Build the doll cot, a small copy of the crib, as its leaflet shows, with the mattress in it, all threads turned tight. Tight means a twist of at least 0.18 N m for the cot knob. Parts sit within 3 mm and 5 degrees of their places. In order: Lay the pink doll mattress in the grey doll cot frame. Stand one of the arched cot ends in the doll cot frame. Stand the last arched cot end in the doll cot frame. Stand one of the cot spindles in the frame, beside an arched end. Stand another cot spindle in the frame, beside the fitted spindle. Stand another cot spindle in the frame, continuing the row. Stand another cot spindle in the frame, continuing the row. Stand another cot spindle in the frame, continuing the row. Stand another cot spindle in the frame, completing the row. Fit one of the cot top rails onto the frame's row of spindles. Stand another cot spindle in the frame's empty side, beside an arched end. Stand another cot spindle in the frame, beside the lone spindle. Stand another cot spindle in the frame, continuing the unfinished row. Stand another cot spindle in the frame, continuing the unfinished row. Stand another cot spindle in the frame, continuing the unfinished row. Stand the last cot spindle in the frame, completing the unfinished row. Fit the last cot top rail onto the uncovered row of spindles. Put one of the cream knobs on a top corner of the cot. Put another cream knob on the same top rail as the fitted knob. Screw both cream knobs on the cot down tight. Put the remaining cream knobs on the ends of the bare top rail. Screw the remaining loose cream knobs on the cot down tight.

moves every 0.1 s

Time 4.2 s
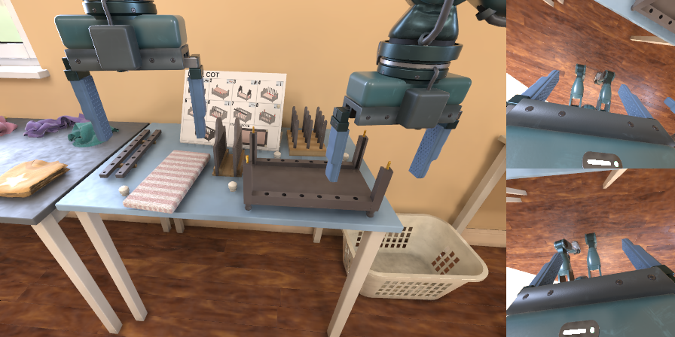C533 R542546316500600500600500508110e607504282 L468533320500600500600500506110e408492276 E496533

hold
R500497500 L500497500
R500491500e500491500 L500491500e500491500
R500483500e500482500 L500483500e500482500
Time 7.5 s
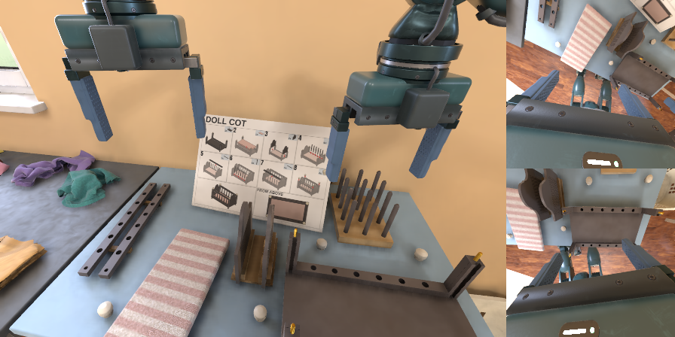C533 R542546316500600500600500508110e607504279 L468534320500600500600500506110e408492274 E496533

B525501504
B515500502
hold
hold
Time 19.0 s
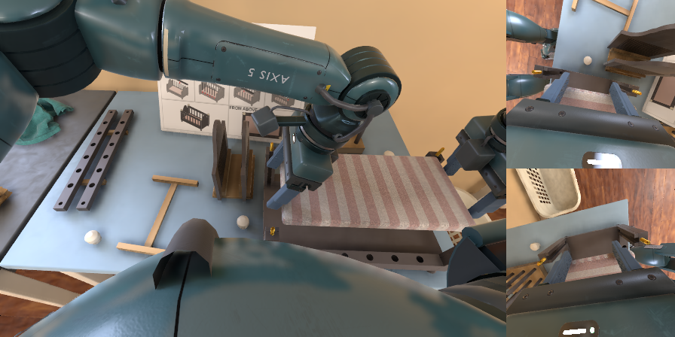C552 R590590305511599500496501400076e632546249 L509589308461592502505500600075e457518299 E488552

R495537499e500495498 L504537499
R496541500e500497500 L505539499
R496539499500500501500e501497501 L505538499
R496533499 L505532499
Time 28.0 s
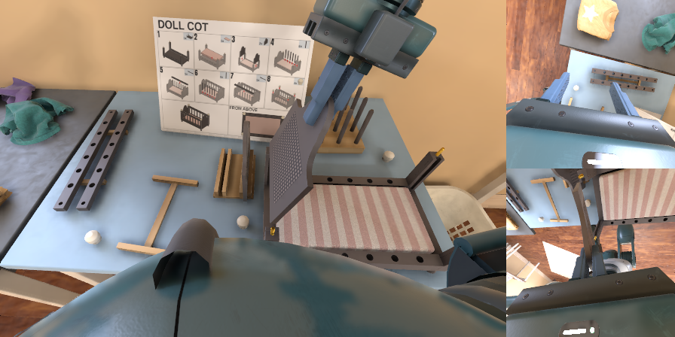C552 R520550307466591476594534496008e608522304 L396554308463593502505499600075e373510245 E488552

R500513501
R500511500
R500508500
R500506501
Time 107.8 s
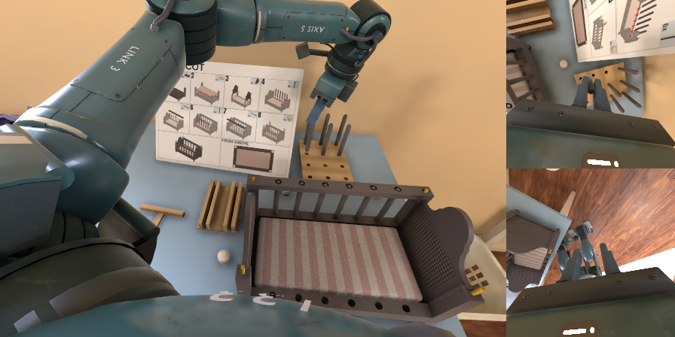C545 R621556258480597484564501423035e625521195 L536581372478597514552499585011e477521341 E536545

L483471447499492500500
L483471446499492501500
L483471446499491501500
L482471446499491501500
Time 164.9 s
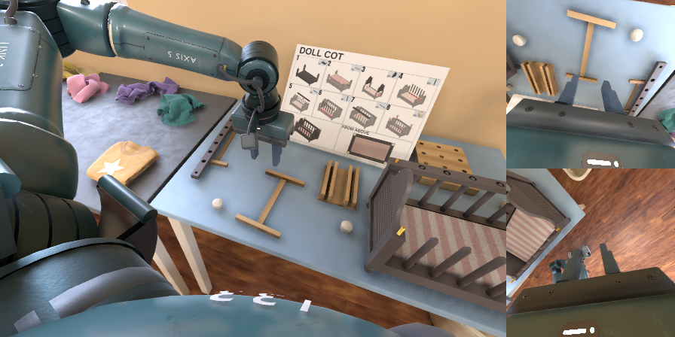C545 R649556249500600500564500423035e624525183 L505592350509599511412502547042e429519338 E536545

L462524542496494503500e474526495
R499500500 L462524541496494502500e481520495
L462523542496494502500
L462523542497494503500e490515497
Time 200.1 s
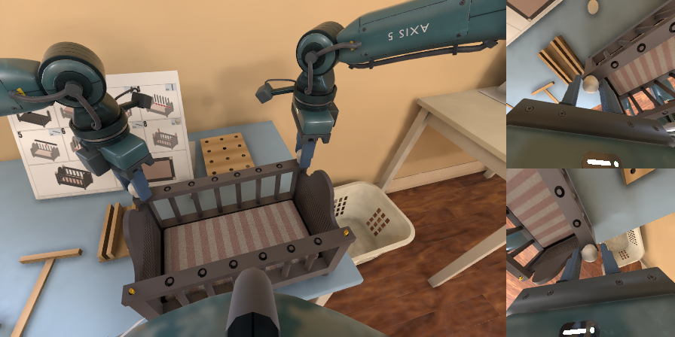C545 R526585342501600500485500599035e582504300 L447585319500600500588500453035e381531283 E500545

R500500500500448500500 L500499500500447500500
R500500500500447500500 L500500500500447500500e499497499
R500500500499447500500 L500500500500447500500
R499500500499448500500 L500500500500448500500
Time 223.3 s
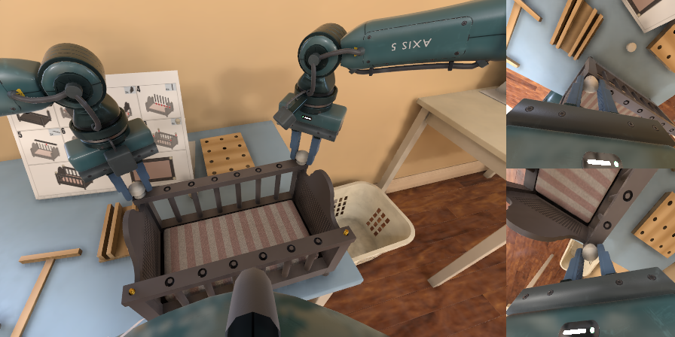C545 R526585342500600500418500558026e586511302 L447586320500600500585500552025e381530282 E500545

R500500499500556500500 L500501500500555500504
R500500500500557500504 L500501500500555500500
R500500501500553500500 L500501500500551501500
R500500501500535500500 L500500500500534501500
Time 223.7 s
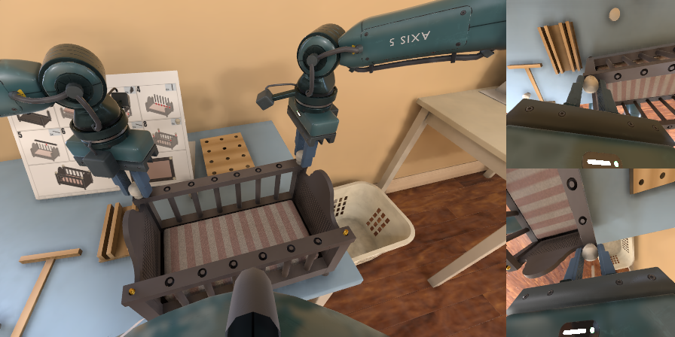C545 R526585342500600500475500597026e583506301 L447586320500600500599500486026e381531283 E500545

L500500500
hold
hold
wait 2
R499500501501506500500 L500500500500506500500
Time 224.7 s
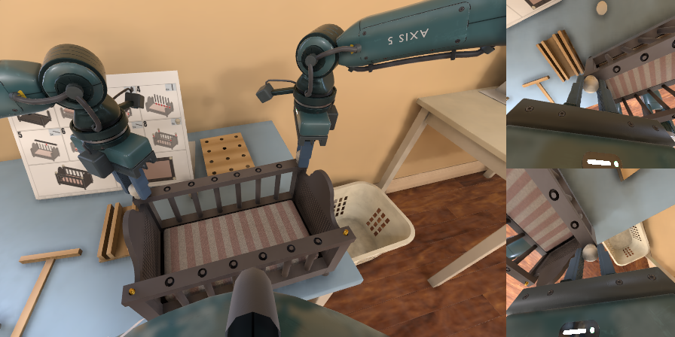C545 R526586342501600500504500600026e582505301 L447586320500600500591500459026e381531283 E500545

hold
R500500501500505500500 L500500500500506500500
R500500501500509500500 L500500500500510500500
R500500501501507500500
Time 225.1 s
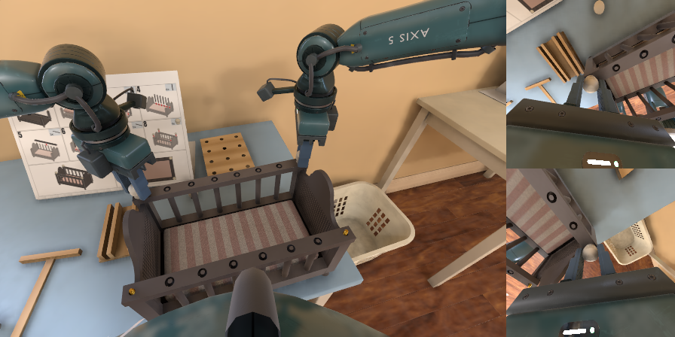C545 R526586342500600500510500599026e582505301 L447586319500600500588500453026e381531282 E500545

L500500501500503500500
hold
hold
R501500501500500500510 L500500500500500500510
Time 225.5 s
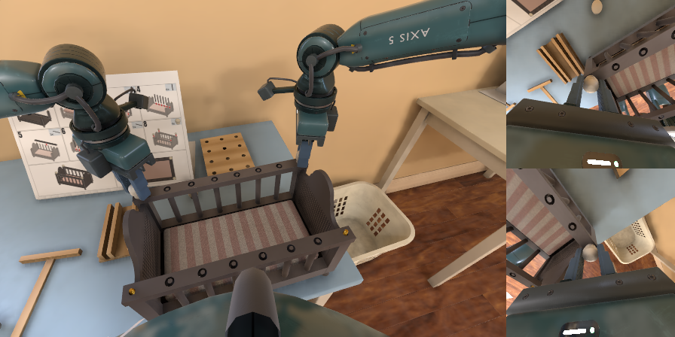C545 R526586342500600500513500599026e582505301 L447586320500600500587500451026e381531283 E500545

R501500501500495500509 L500500500500495500509
R500500501500477500500 L500500500500477500500e501495500
R499500500500458500500 L500500500500459500500
R500500500500448499500 L500500500500450500500
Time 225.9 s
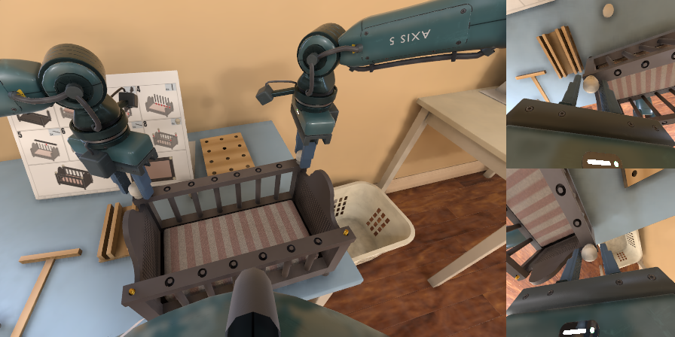C545 R526585342500600500481500598035e583507301 L447586320500600500598500480035e381530282 E500545

R500500499500446499500e504508502 L500500500500449500500
R499500499499446500500 L500500500500448500500
R500501500499446500500 L500500500500448499500e500496499
R500501500500446500500 L500500500501447499500
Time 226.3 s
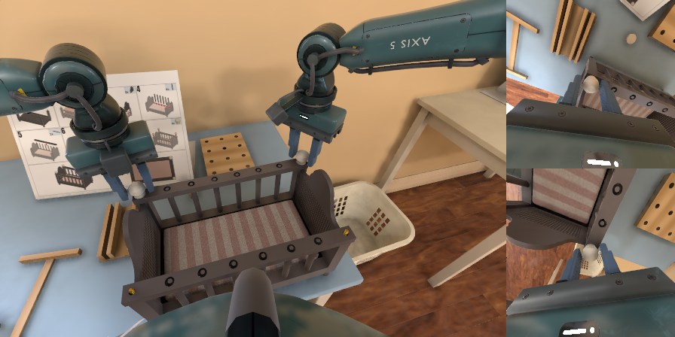C545 R526585342500600500417500556035e586511302 L447586319500600500585500552035e381530282 E500545

R500500500500446500500 L500500500501447500500
R500500499500446500500 L500500500500448500500
R500500500500446500500 L500500501500448500500e500498500
R500500500500446499500e501505501 L500500500500448500500
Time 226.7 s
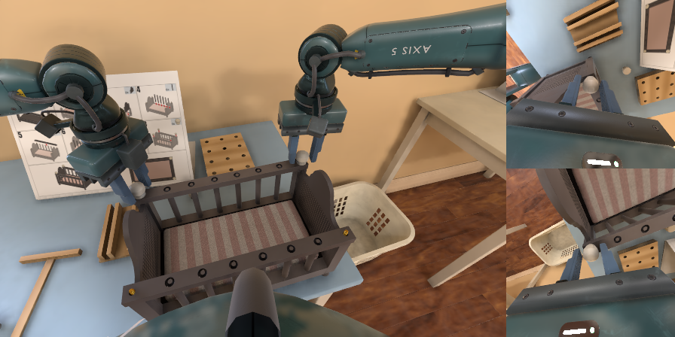C545 R526585342500600501402500481035e588515303 L447586320500600500525500597035e381529282 E500545

R499500500499446499500 L500500500500448500500
R499500500499446500500 L500500500500447500500
R500501500500446500500 L500500500500448500500e499497499
R500500500500446500500 L500500500501448500500
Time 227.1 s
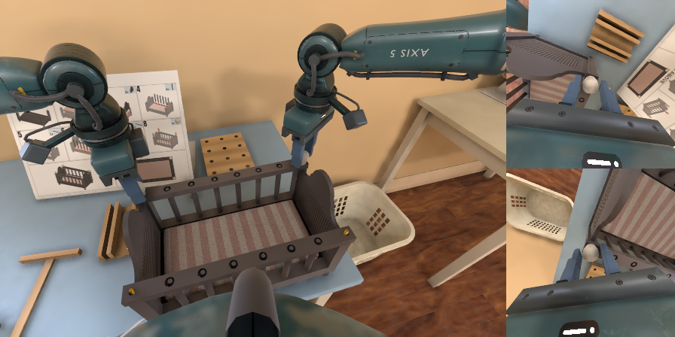C545 R526585342500600500436500423035e588518303 L447586320500600500460500591035e382528282 E500545

R500500499500446500500 L500500500501448500500
R500500500499446500500e501505501 L500500500500447500500e500496499
R500500500499446500500 L500500500500448499500
R500500500500446500500 L500500500501448500500
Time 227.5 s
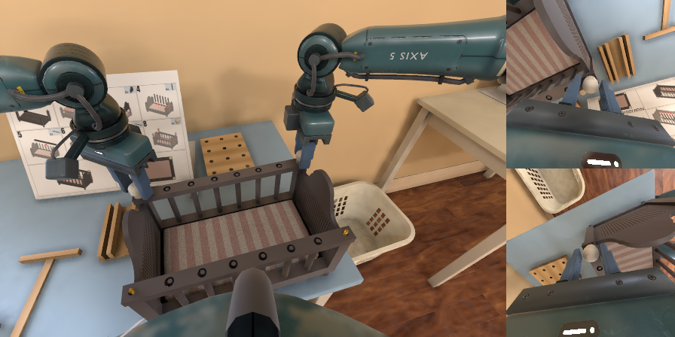C545 R526585342500600500509500400035e589520304 L447586320500600500408500539035e382527282 E500545

R500500500500446500500 L500500500500447500500
R500500500500447500500 L500500500500448500500e501495500
R500500500500446500500 L500500500500448500500
R500500500499446500500e500503501 L500500500500448500500
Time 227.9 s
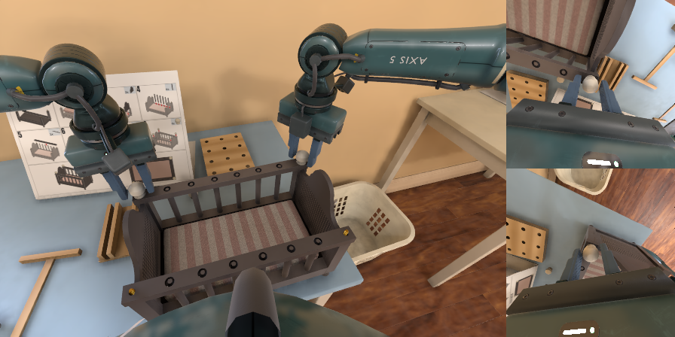C545 R526585342500600500577500436035e590523304 L447586320500600500407500464035e382526282 E500545

R500501500499446499500 L500500500500447500500
R499500500500446499500 L500500500500448500500
R500500500500446500500 L500500500500449500500
R500500500500446500500 L500500500501448500500e501495499
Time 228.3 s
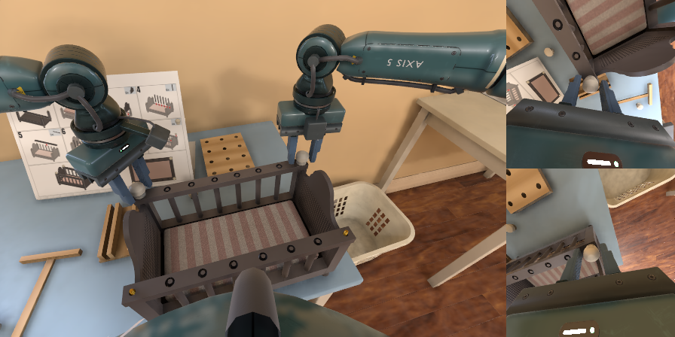C545 R526586342500600500598500520035e590525305 L447586320500600500466500406035e382525282 E500545

R500500500500450500486e500501500 L500500500501451500486
R500500500500469500500 L501500499500470500500
R500500500500494500500 L500500500499494500500
R500500500500522500500 L500500500499522500500
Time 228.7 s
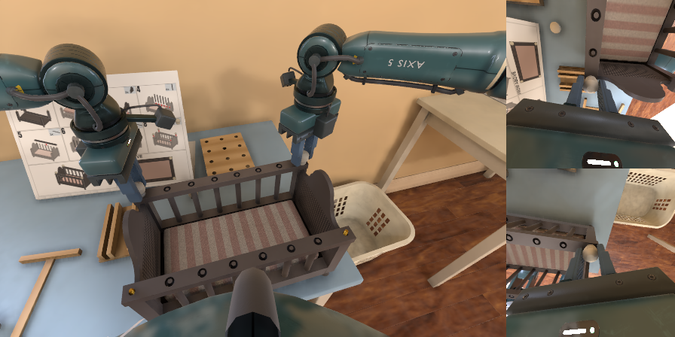C545 R526585342500600500580500561026e590525305 L447586320500600500509500400026e382523282 E500545

R500500500500543500500 L500500500500543500500
R499500500500554500492 L500500500500553500492
R500500500500555500500 L500500500500555500500
R500500500500555500500e499493499 L500500500500556500500e500501500
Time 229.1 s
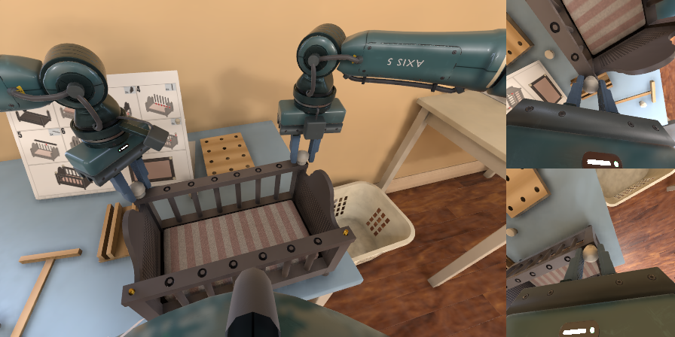C545 R526585342500600500600500496026e590525304 L447586320500600500444500417026e382526282 E500545

R500500500501556500500 L500500500500556500500
R500500500501557500500 L500500500500556500500
R499500500501555501500 L500500500500556500500
R500500500500556501500e499493499 L500500500500556500500e500501500
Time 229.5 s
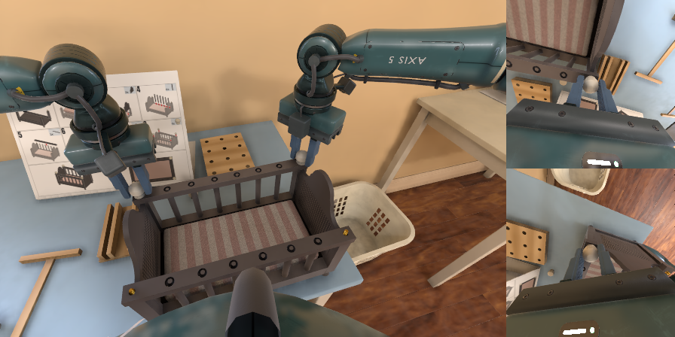C545 R526585342500600500567500425026e590522304 L447586320500600500401500483026e382527282 E500545

R500500500500556500500 L500500500500556500500
R500500500500556500500 L500500500500555500500
R500500501501556500500 L500500500500556500500
R501500501501556500500 L500500500500556500500e500501500
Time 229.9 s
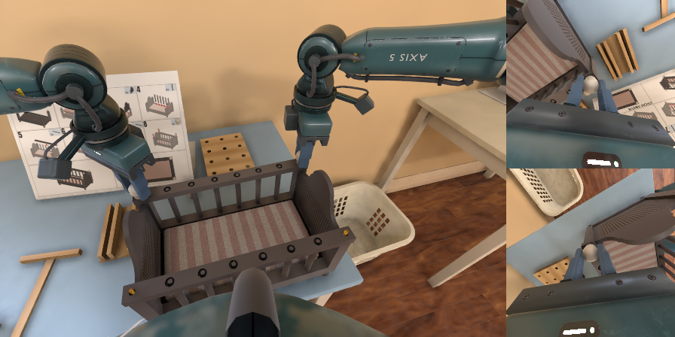C545 R526586342500600500503500400026e589520304 L447586320500600500414500550026e381528282 E500545

R500500500500556500500 L500500500500556500500
R500500500500555500500e497490498 L500500500500555500500
R500500501501556500500 L500500500500557501500
R500499501501556500500 L500500500500556501500
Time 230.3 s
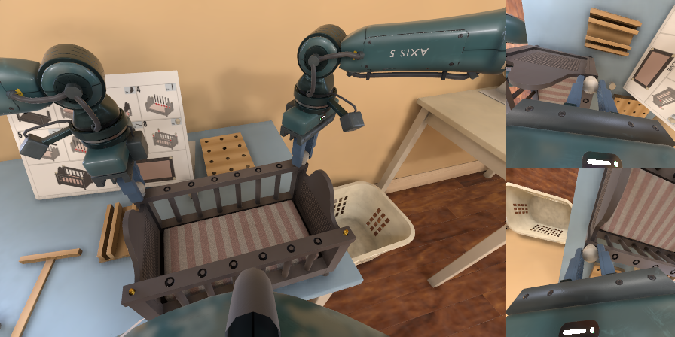C545 R526586342500600500423500436026e588516303 L447586320500600501486500599026e381529282 E500545

R500499501501556500500 L500500500499556500500e501500501
R501499500500556500500 L500500500499556500500
R501500500500556500500 L500500500500555500500
R501500500501556500500 L500500500500556500500
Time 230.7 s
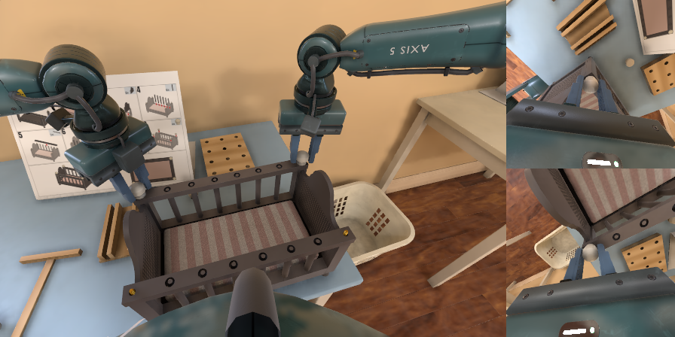C545 R526586342500600500401500511026e587514303 L447586320500600500562500579026e381530282 E500545

R501500500501556500500e495488497 L500500500500556500500e500500500
R500500500500556500500 L500501499500556501500
R500500500500555500500 L500500499500556501500
R500499500500556500500 L500500500499556501500
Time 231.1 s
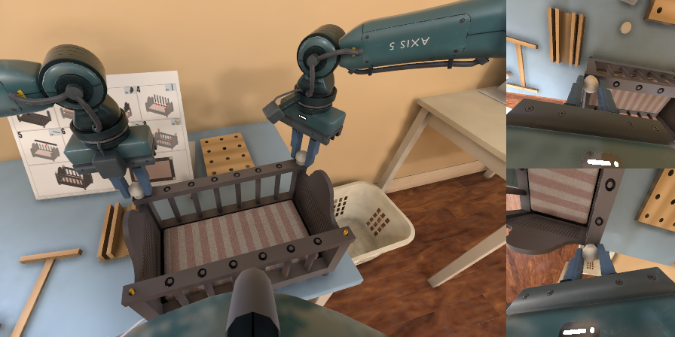C545 R526586342500600500439500579026e585509302 L447586319500600500599500510026e381530282 E500545

R500499500501552500500 L500500501499552500500
R500499501501534500500 L500500500500533500500
L500500500500514500500e499498499
hold
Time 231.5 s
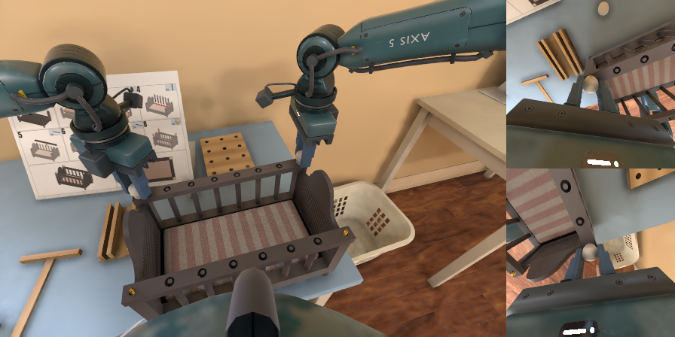C545 R526586342501600500484500599026e583507301 L447586320500600500593500462025e381531283 E500545

R499500501500500500504 L500500500500501500504
R499500501500501500500 L500500500500501500500
R499500501500505501500 L500500500500505500500
R499500501500508501500 L500500500500509500500
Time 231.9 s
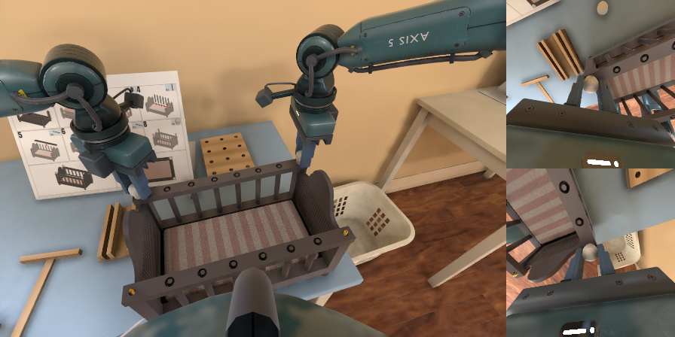C545 R526586342501600500488500599025e583507301 L447586320500600500591500459026e381531283 E500545

R500500501501506500500 L500500500500508500500
hold
hold
R500500501500505500500 L500500500500505500500
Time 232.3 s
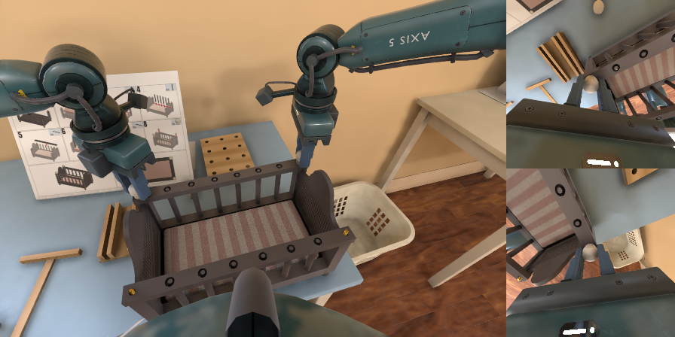C545 R526586342501600500493500600025e583506301 L447586320500600500589500454026e381531283 E500545

R500500501500509500500 L500500500500509500500
R500500501500507500500 L500500500500508500500
hold
hold
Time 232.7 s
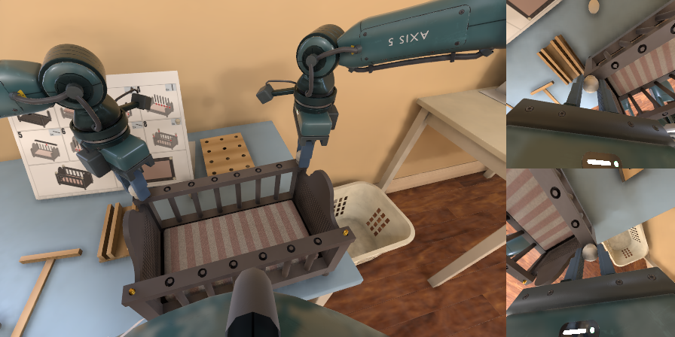C545 R526586342501600500501500600025e583506301 L447586320500600500584500446026e381531283 E500545

L500500500500499500510
L500500500500495500509
L500500501500478500500
L500501501500459500500e500498500
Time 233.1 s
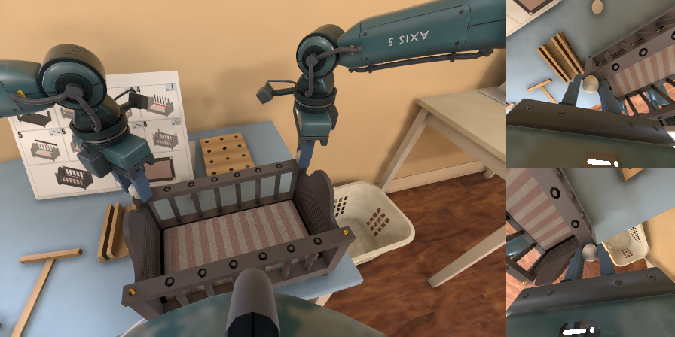C545 R526586342501600500501500600025e583506301 L447586320500600500591500458035e381531283 E500545

L500501500500449500500
L500500500500447500500
L500500500500448500500e501496500
L500500500501448500500
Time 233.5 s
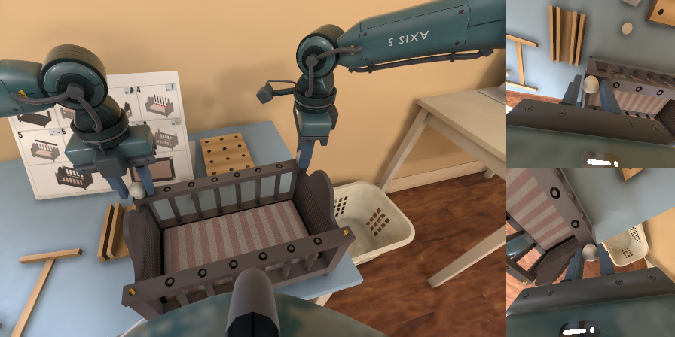C545 R526586342501600500501500600025e583506301 L447586320500600500595500532035e381530283 E500545

L500500500501447500500
L500500501500447499500
L500500501500448499500e500496499
L500500500500447500500
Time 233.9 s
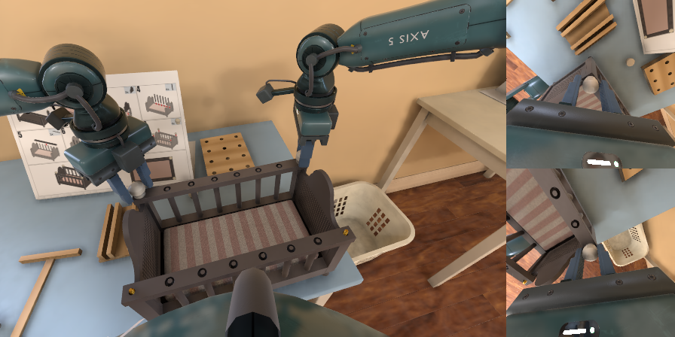C545 R526585342501600500501500600025e583506301 L447586320500600500546500589035e381529282 E500545

L500500500500447500500
L500500500500447500500
L500500500501447500500
L500500500500447500500e501495500
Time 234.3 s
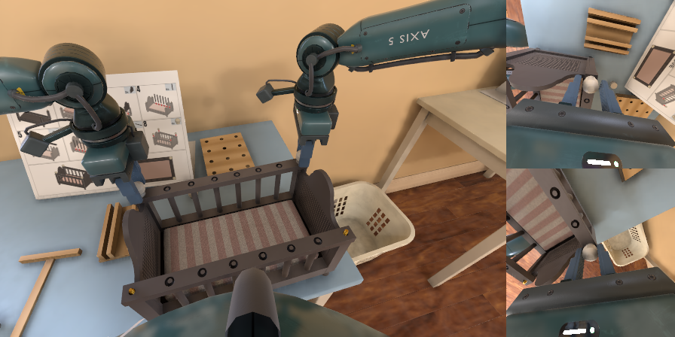C545 R526585342501600500501500600025e583506301 L447586320500600500471500596035e381528282 E500545

L500500500500447500500
L500500501500447500500
L500501500501447500500
L500500500501448500500
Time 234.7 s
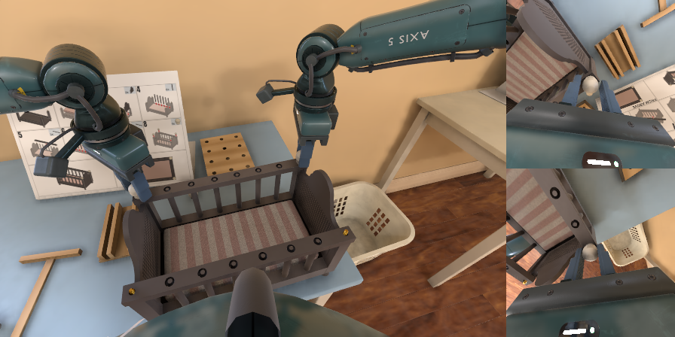C545 R526586342501600500501500600025e583506301 L447586320500600500412500548035e382527282 E500545

L500500500500448500500e500494499
L500500500500447499500
L500500501500447500500
L500500500500448500500
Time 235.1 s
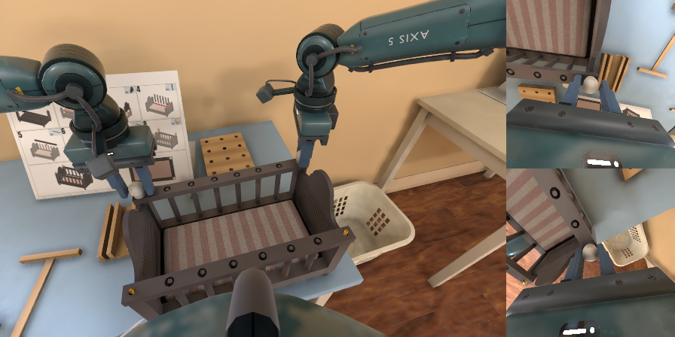C545 R526585342501600500501500600025e583506301 L447586320500600500403500474035e382526282 E500545

L500500500500447500500
L500500500500447500500e501496500
L500500501500448500500
L500500501501447500500
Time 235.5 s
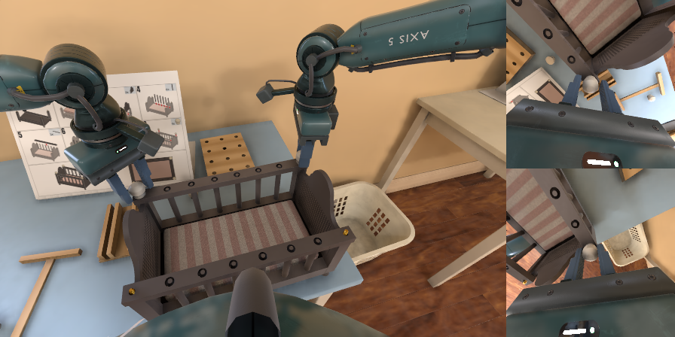C545 R526586342501600499501500600025e583506301 L447586320500600500441500420035e382525282 E500545

L500501500500447500500
L500500500500451500486e501496500
L500500500500470500500
L500500500500493500500
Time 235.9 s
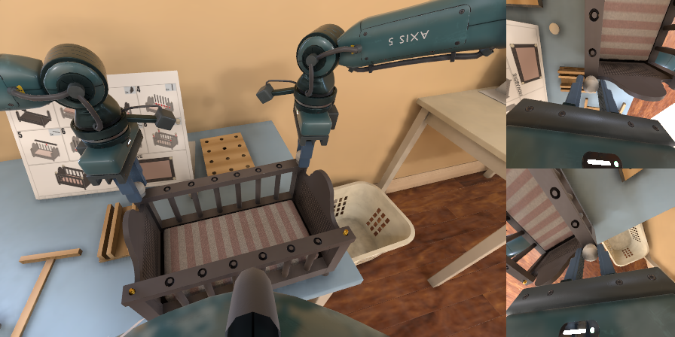C545 R526586342501600500501500600025e583506301 L447586320500600500510500401026e382524282 E500545

L500500500500521500500
L500500500500543500500
L500500500500554500492
L500500500499555500500e499502500
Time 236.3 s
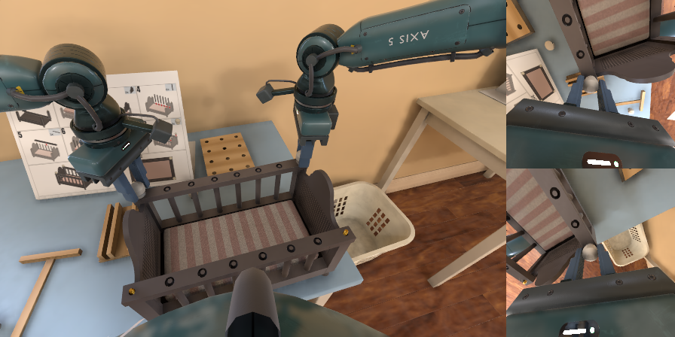C545 R526586342501600500501500600025e583506301 L447586320500600500471500404026e382525282 E500545

L500500500499556500500
L500500500500556500500
L500500500500556500500e500501500
L500501500500555500500
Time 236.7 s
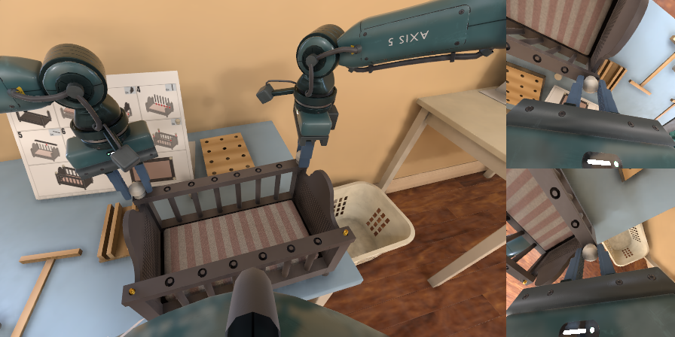C545 R526586342501600500501500600025e583506301 L447586320500600500407500463026e382526282 E500545

L500501500500556500500
L500500500500556500500
L500500500500556500500e500500500
L500500501500556500500
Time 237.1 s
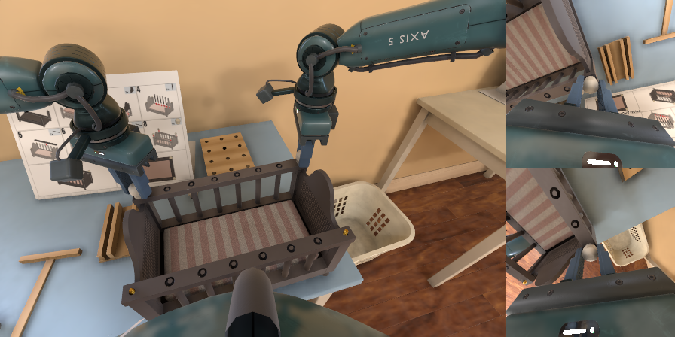C545 R526586342501600500501500600025e583506301 L447586320500600500405500532026e382527282 E500545

L500500500500556500500
L500500500500556500500
L500500500500555500500
L500500500500556500500e499500499
